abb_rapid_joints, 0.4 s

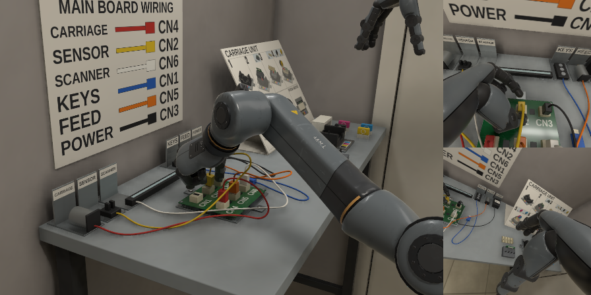R joints 92 51 -61 123 71 -98 89, 505 12 309, 0 0 -100, 100 0 0, 96, tips 17 -13 122, 29 106 124, 6 107 125, -18 107 121. L joints 24 24 0 91 23 -71 66, 692 310 49, 28 -55 -79, -73 -65 20, 16, tips 14 -23 123, 25 -67 124, 6 -44 70, -13 -41 63. Torso joints 607. Base. Camera 49 828 378, 72 -62 -31, -65 -76 3
T_ROB_R: MoveAbsJ [92.2,50.9,-60.5,123.0,71.0,-97.8,88.8], vmax, fine, tool0;
T_ROB_R: g_MoveTo 96.0;
T_ROB_R: Set_thumb [16.8,-12.7,121.9];
T_ROB_R: Set_index [29.1,105.9,123.5];
T_ROB_R: Set_middle [5.6,107.0,124.6];
T_ROB_R: Set_ring [-18.0,106.8,121.1];
T_ROB_L: MoveAbsJ [23.5,23.8,-0.5,90.8,22.6,-71.3,65.8], vmax, fine, tool0;
T_ROB_L: g_MoveTo 16.3;
T_ROB_L: Set_thumb [13.8,-22.9,123.1];
T_ROB_L: Set_index [25.4,-67.4,124.4];
T_ROB_L: Set_middle [5.6,-44.1,69.6];
T_ROB_L: Set_ring [-13.2,-40.6,63.2];
Set_torso [607.5];
Set_base [0.0,0.0,0.0];

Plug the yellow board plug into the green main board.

T_ROB_L: MoveAbsJ [22.7,24.5,-1.2,91.7,23.1,-69.3,62.6], vmax, fine, tool0;
T_ROB_L: g_MoveTo 15.3;
T_ROB_L: Set_thumb [16.6,-24.8,124.1];
T_ROB_L: Set_index [25.3,-68.1,124.4];
T_ROB_L: Set_middle [5.6,-43.7,73.9];
T_ROB_L: Set_ring [-13.2,-40.6,66.7];
Set_base [-0.1,0.0,0.0];
